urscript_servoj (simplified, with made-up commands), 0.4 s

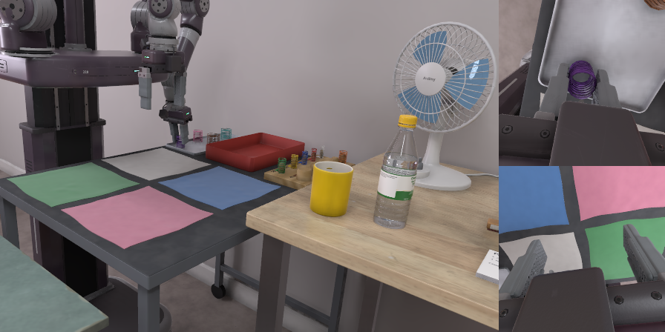R joints -31 21 18 114 0 27 31, 350 -12 245, 0 0 -100, 0 -100 0, 94. L joints 99 24 84 102 0 -43 0, 39 336 35, -3 21 -98, 99 15 0, 32. Torso joints 819. Base. Camera 1158 -701 421, -58 76 -30, 78 62 7
right: servoj([-0.5460, 0.3683, 0.3062, 1.9893, -0.0008, 0.4791, 0.5465])
right: rq_move(0)
left: servoj([1.7213, 0.4181, 1.4676, 1.7800, -0.0030, -0.7418, 0.0010])
left: rq_move(169)
set_torso([0.819])
set_base([0.000, 0.000, 0.0000])

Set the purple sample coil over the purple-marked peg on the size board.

left: servoj([1.7165, 0.4052, 1.4604, 1.7955, 0.0026, -0.7359, 0.0003])
left: rq_move(177)
set_base([0.000, 0.000, -0.0002])
